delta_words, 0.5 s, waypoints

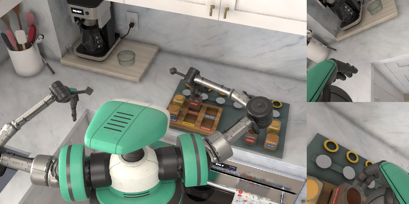R 186 1139 1201, -1 100 -1, 55 1 84, 38, tips 16 21 124, 24 74 125, 6 74 125, -10 43 56, -22 41 51. L -349 1037 1019, 0 100 0, 11 0 -99, 96, tips 15 12 123, 21 -106 124, 4 -106 125, -13 -107 122, -28 -104 102. Base. Camera 1258, -1 70 71, 100 2 0

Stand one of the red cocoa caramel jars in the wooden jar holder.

R right 1 down 24 near 4 tipaway 1 ccw 1 close 15t502528492i499485497m500487496r500500500l500500500 L right 0 B500500500
